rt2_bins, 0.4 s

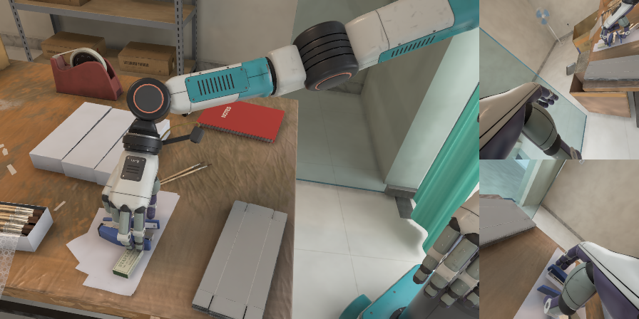R 639 -405 27, 6 6 -100, 71 70 8, 61, tips 15 10 122, 23 85 123, 7 86 123, -9 32 78, -18 32 69. L 380 -41 168, 0 0 -100, -100 0 0, 93, tips 15 10 122, 21 -103 119, 4 -105 123, -13 -106 119, -28 -101 98. Camera 770 -9 525, -50 -59 -64, -80 60 8

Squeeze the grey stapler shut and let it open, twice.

0 127 125 156 127 129 121 96 128 130 128 128 126 128 128 127 128 128 128 128 128 128 128 128 128 128 128 128 128 0 128 128 128 128 128 128 128 128 128 128 128 128 128 128 128
